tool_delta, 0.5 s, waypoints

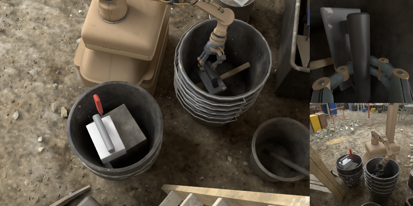R 196 1430 721, -21 86 -46, -94 -31 -16, 21, tips 0 -18 121, 10 17 122, -10 18 122. Camera 1817, -1 93 37, 100 1 0

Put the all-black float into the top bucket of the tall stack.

R468487556498510506485t500527486i500478491m500478491
